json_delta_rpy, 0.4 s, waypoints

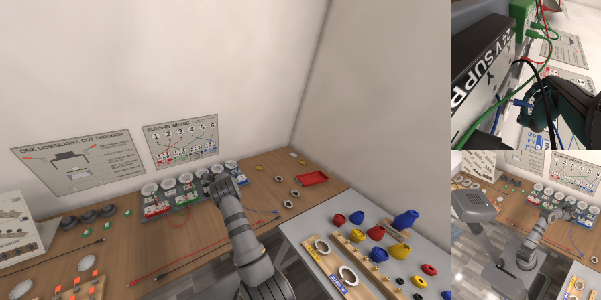R 703 -62 77, 84 -21 -50, 34 93 17, 1, tips 12 28 90, 17 46 91, 6 38 52. Base. Camera 20 122 756, 75 -34 -57, -42 -91 0

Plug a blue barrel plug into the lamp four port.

{"arm": {"position": {"x": -0.4, "y": 1.8, "z": -3.6}, "rotation": {"roll": 0.4, "pitch": -0.2, "yaw": 0.0}, "grip": 0.00, "thumb": {"thumb_x": 2.2, "thumb_y": 8.5, "thumb_z": -4.1}, "index": {"index_x": 0.8, "index_y": -6.9, "index_z": -3.7}, "middle": {"middle_x": 0.0, "middle_y": 0.0, "middle_z": -0.1}}, "base": {"forward": 0.1, "left": -0.1, "turn_left": 0.0}}
